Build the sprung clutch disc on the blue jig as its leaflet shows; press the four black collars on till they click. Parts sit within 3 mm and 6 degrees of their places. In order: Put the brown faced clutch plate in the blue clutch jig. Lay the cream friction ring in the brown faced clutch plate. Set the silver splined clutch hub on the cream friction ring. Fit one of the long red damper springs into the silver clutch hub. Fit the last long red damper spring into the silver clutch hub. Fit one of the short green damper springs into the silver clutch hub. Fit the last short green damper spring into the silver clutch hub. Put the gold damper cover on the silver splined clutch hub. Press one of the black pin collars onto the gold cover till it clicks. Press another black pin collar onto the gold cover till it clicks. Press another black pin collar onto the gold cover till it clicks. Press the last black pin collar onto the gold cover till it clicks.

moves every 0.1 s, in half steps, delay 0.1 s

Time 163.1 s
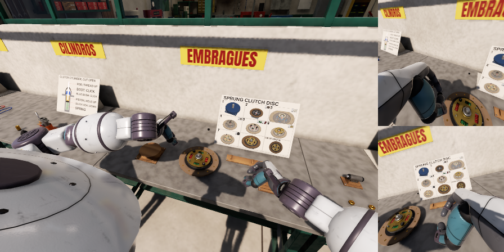C535 R553649368442570542559501581008t524538633i526578636m508554593e622598222 L480629406548585520542497409002t524459633i527429636m509445580e352609376

L565534503e563520520
L552540504502500499500e548522513
L536546503e532524505
L524546503e519524501
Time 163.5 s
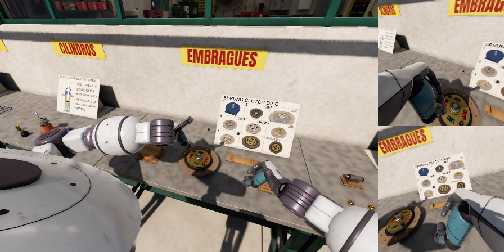C535 R553649368442570542559501581008t524538633i526578636m508554593e622598222 L492636406548585520542498409002t524459633i527429636m509445580e365613381

L514544501
L507544501
L502542499
L500542500
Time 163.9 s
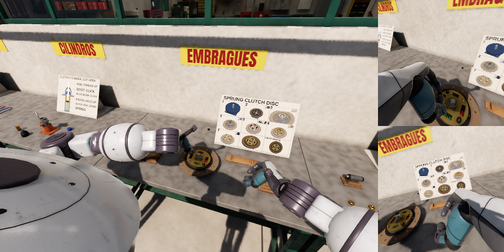C535 R553649368442570542559501581008t524538633i526578636m508554593e622598222 L495645407548585520542498409002t524459633i527429636m509445580e368618380

L499544498e493518495
L498542501
L498540501
L500542500
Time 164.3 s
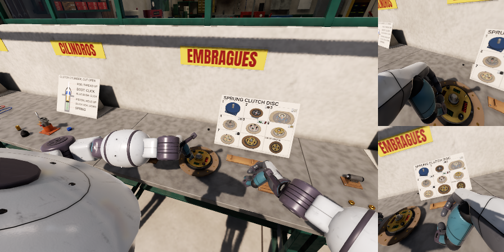C535 R553649368442570542559501581008t524538633i526578636m508554593e622598222 L495653407548585521542498409002t524459633i527429636m509445580e367622379

L500538500
L500532500e498512496
L500520500
hold
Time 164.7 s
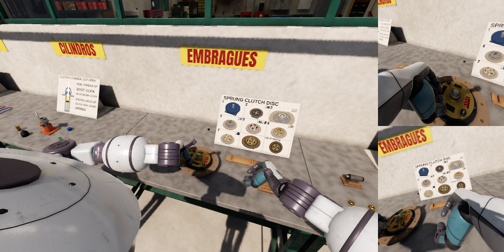C535 R553649368442570542559501581008t524538633i526578636m508554593e622598222 L495660407548585521542498409002t524459633i527429636m509445580e367626378

hold
Lt501496499m500499499
hold
hold
hold
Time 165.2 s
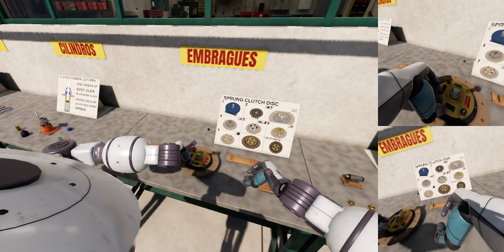C535 R553649368442570542559501581008t524538633i526578636m508554593e622598222 L495661407548585521542498409002t525459633i527429636m509444579e367626378

hold
hold
L498502501499500498500
L498506501499500494500
L498512501
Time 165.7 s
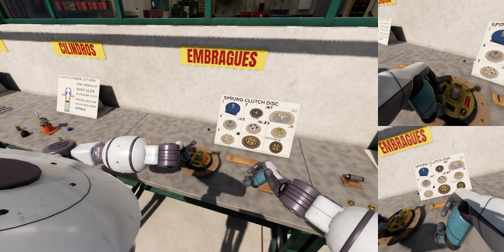C535 R553649368442570542559501581008t524538633i526578636m508554593e622598222 L495661407549585520542497409002t525459633i527429636m509444579e367626378

L500514500498500496500
L500514500499500498500
L500516500
L499516498
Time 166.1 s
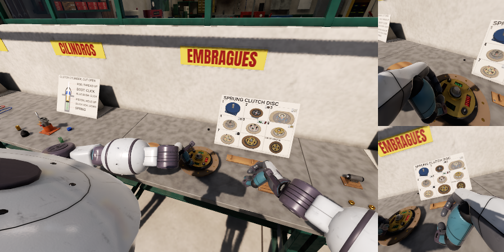C535 R553649368442570542559501581008t524538633i526578636m508554593e622598222 L495664407551584520542495409002t525459633i527429636m509444579e365629377

L500516500
L500514500
L500518500
Le500500500
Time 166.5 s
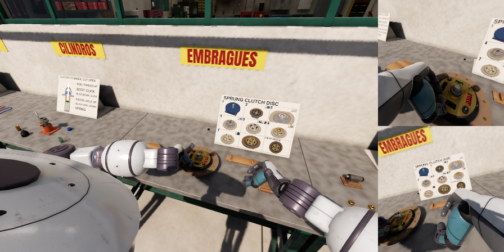C535 R553648368442570542559501581008t524538633i526578636m508554593e622598222 L495666407551584520542496409002t525459633i528429635m509444579e365630376

hold
hold
L500510500
L500506500
L500502500
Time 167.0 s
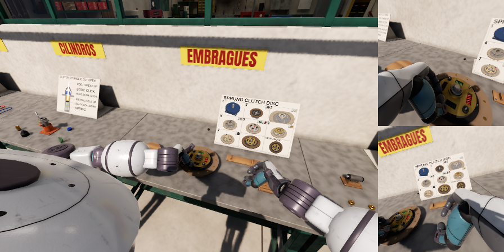C535 R553649368442570542559501581008t524538633i526578636m508554593e622598222 L495666407551584520542496409002t525459633i528429635m509444579e365630377

L500498500
L500494500
L500492500
hold
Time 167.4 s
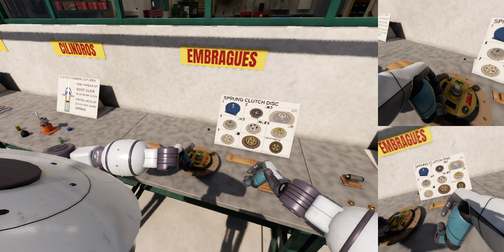C535 R553649368442570542559501581008t524538633i526578636m508554593e622598222 L495665407551584520542496409002t525459633i527429636m509444579e365629377

Lt501495498i500506497
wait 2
Lt501498499i501503499
Lt501500500i501500500
Lt500501500i500499500
hold
Lt500502500i500498500
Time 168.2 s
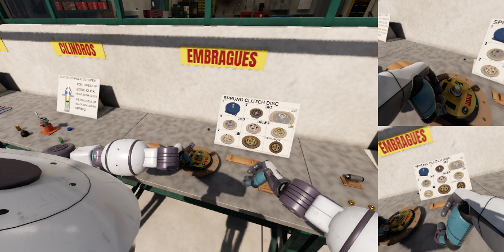C535 R553649368442570542559501581008t524538633i526578636m508554593e622598222 L495665407551584520542496409002t525459633i528429636m509444579e365629377

Lt500504500i499494500m500501506
Lt500504500i499493499m500502509
Lt500502500m500501510
Lm499500507
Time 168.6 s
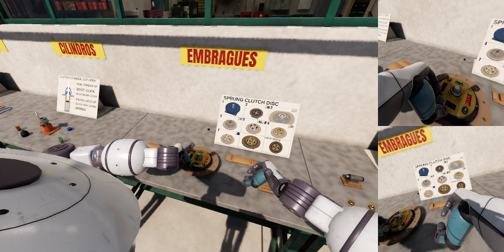C535 R553649368442570542559501581008t524538633i526578636m508554593e622598222 L495665407551584520542496409008t525463633i526423636m509446585e365629377

Lm499500505
Lm500500504
hold
hold
hold
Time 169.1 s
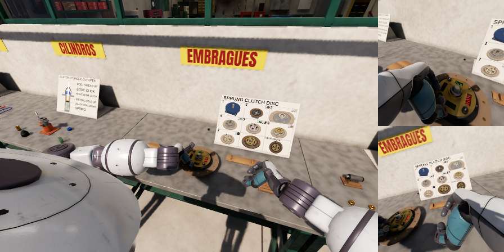C535 R553649368442570542559501581008t524538633i526578636m508554593e622598222 L495665407551584520542496409009t525463633i526421635m509446593e365629377

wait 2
L500490500t500502500i500498500
L500476500
L502450504e505472509
L506438511e507462512
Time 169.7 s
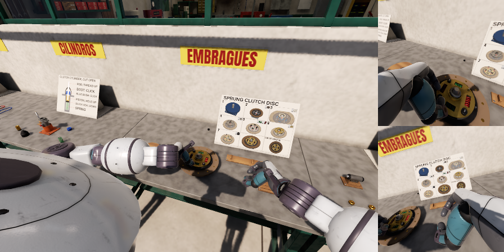C535 R553649368442570542559501581008t524538633i526578636m508554593e622598222 L495662407551584520542495409011t524464633i526419635m509446593e365628377

L517450543e518466513
L528480578e529484512
L537504603501500502500e536494512
L538516609501500502500e540498510
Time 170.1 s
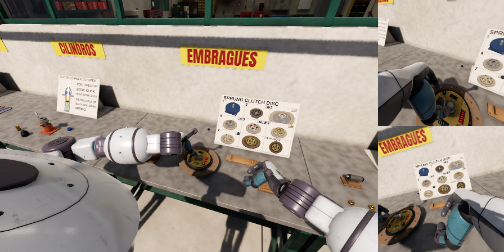C535 R553649368442570542559501581008t524538633i526578636m508554593e622598222 L499654417551584519542495409012t524464633i526419635m509446593e368623379

L540520608e544500510
L537520607e546500509
L537522607503500501500e549500510
L537520607e555500509
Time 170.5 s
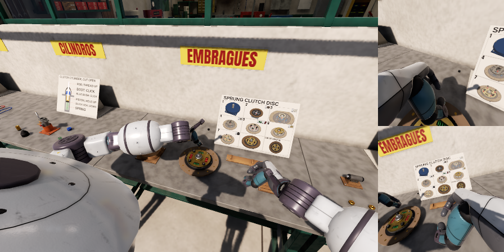C535 R553649368442570542559501581008t524538633i526578636m508554593e622598222 L507658439550585519542495409012t524464633i526419635m509445593e377622382

L538520609e559500509
L539520606e566500508
L537522607e572500507
L539520606503498501500e580498505
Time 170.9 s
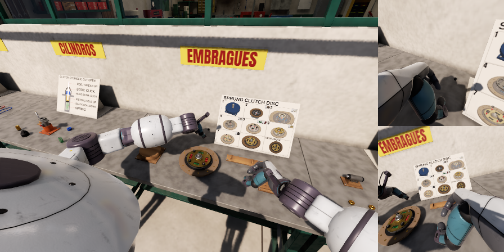C535 R553649368442570542559501581008t524538633i526578636m508554593e622598222 L514662460549585519542496409012t524464633i526419635m509445593e389621384

L537522607e585498502
L538524600e590498499
L533532587e583502494
L529540566504500500500
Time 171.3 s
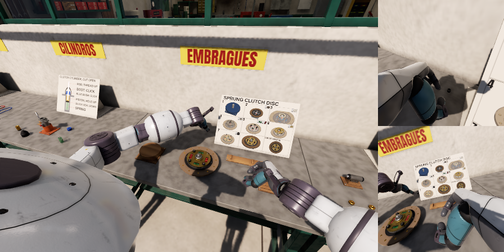C535 R553649368442570542559501581008t524538633i526578636m508554593e622598222 L522666481549585519542496409012t524464633i526419635m509445593e406621384

L518546538
L509540518
L502526504
hold
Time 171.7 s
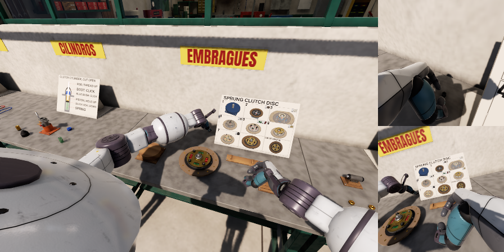C535 R553649368442570542559501581008t524538633i526578636m508554593e622598222 L525674488549585520542497409012t524464633i526419635m509445593e418623383

hold
hold
hold
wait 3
L506504511
